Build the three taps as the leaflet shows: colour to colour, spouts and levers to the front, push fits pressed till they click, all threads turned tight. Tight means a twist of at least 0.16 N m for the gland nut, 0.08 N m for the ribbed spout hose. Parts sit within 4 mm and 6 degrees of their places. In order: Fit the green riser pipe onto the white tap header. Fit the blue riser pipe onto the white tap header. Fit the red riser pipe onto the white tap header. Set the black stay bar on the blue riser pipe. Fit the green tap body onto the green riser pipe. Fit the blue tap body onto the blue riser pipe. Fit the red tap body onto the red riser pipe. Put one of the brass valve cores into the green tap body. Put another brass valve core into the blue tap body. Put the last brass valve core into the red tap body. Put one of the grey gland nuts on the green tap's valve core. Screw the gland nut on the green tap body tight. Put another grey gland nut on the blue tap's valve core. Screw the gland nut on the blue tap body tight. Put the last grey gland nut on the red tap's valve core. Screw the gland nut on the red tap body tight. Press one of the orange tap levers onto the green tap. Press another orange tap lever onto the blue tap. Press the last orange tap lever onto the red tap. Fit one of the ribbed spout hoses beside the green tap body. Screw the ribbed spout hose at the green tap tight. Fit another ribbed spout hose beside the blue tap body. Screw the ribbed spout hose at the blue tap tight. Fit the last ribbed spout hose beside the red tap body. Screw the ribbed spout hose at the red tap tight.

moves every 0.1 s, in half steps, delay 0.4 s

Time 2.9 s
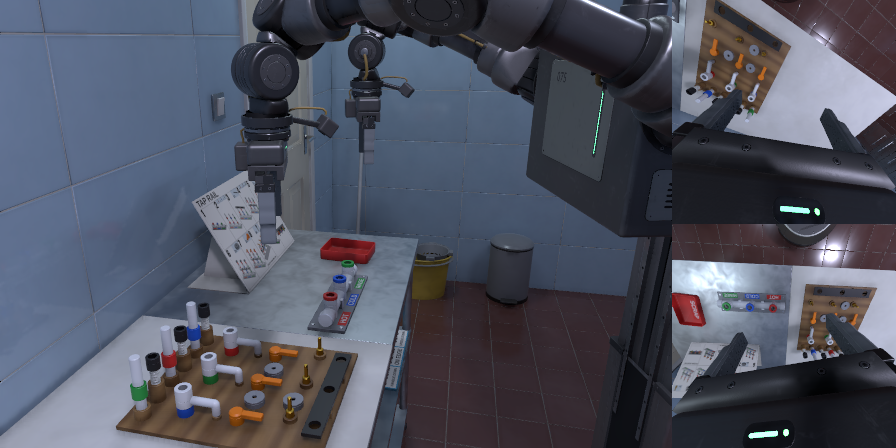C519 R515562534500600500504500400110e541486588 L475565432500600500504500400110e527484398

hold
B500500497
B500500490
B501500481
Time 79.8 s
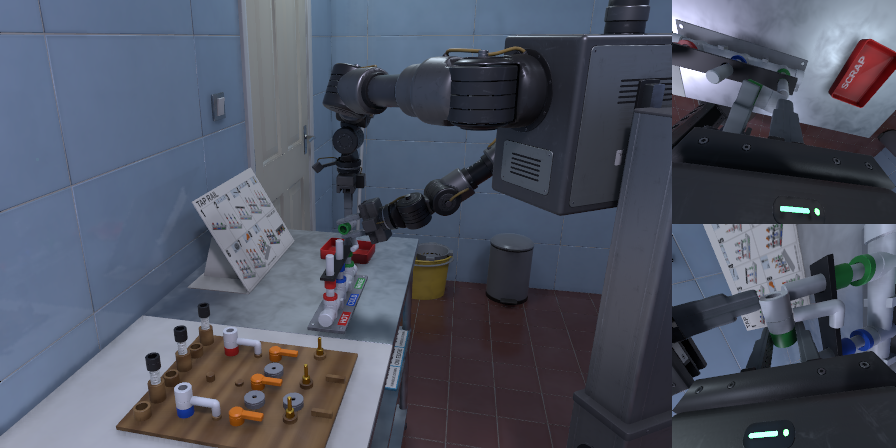C519 R501624592415536538534593488031e612561570 L507619602500600501519499598000e506528545

R517496498e518498520 L511446505500480500500e500456500
R526492495504498499500e529500529 L514452501500472500500e497454497
R532488495509498498500e534502534 L517460498500466500500e497458497
R536488494515496497500e536500532 L520474492500460500500e495468495
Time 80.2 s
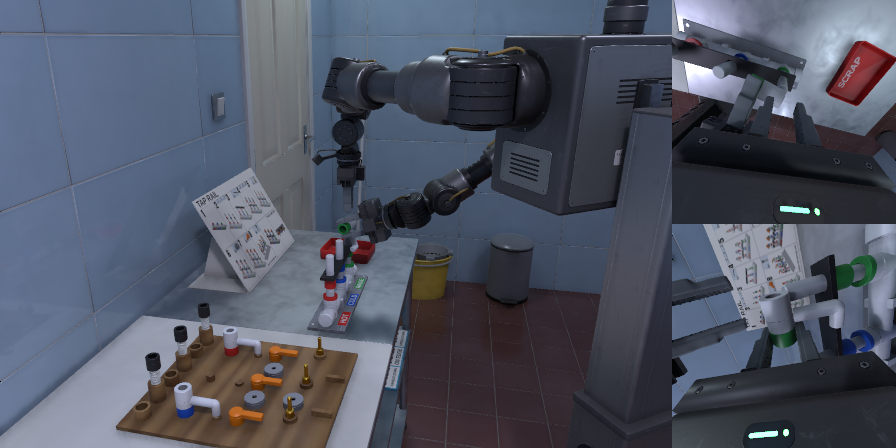C519 R501624592415536538534593488031e612561570 L507614603500600500517500599029e506525545

R536486495521494496500e532500530 L519482488500458500500e493478494
R533486499528492494500e527500524 L519488488500458500500e492484492
R526490502535492491500e521502517 L519490488500458500500e493486494
R520490504539492490500e515508507 L519490488500456500500e493488494
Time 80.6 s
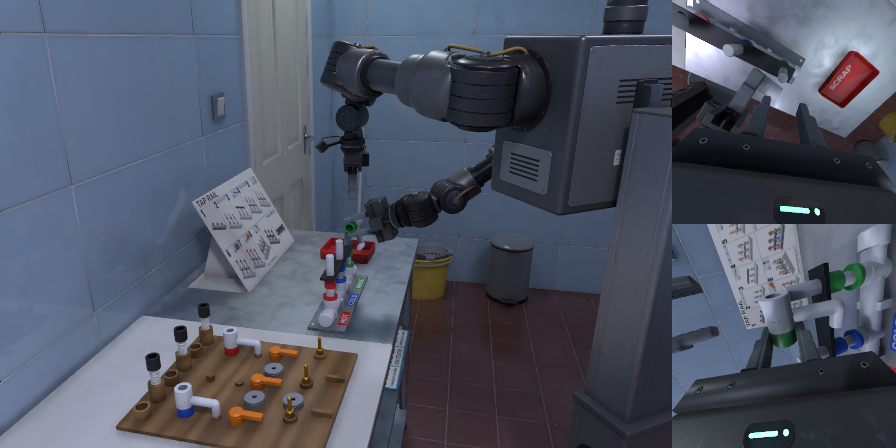C519 R506623591415536539535593492031e617561575 L510604603500600500496500600037e505517545

R515492505541492490500e514514503 L519490486500456500500e491492496
R513492505541490490500e515518499 L519490488500456500500e493488492
R511494505541490490500e513520499 L519492488500458500500e497488495
R511492505541490490500e513518499 L519490488500458500500e497486495
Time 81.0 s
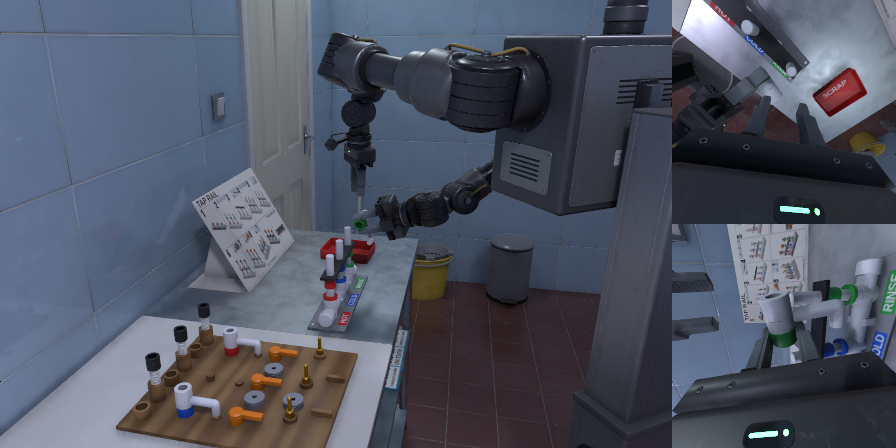C519 R512620591415532541540591512031e622561580 L514601601499600500468499595037e504513544

R511494506541490490500e515520499 L519490488500456500500e499484496
R511492506541490490500e515520497 L519490488500456500500e498486498
R511492506541492490500e515522495 L519492488500458500500e498492498
R511492505541492490500e515520497 L519494488500460500500e498494498
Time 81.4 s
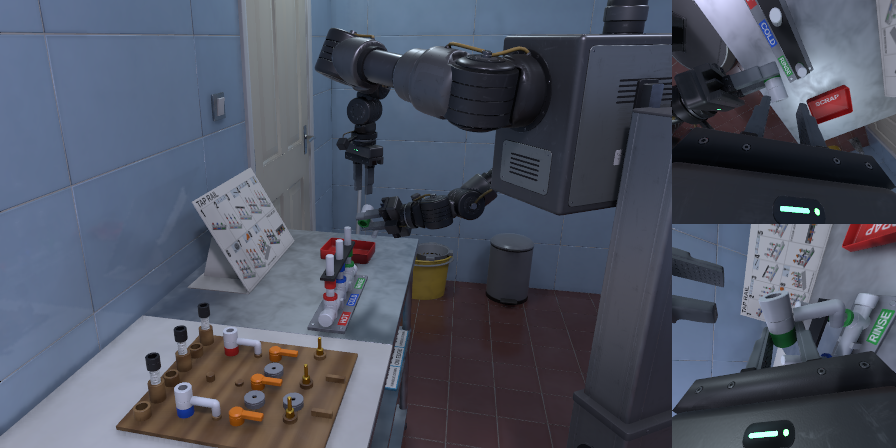C519 R514619592414526544544581539031e625564580 L517600599499600501441499581037e503510543

R511494505541490490500e515522497 L517500487500460500500e500492498
R511492505541490490500e517520498 L515504489500466500500
R511492505541490490500e517518498 L512508492500474500500
R511494505541492490500e515516497 L510510494500482500500
